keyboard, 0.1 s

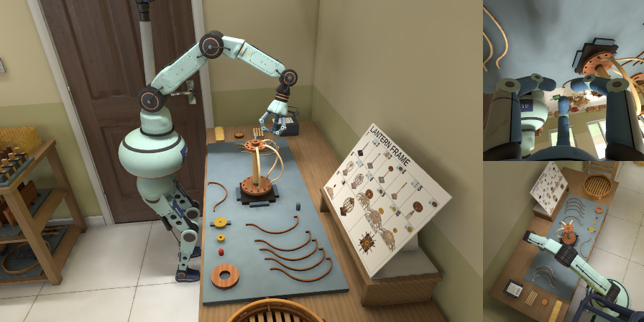R 102 642 1292, -32 91 -27, -26 -35 -90, 26, tips 0 -21 132, 18 10 132, -18 11 132. Base. Camera 851, -2 52 86, 100 5 0

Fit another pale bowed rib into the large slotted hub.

> a1 f10 w9 i3 q6 x1
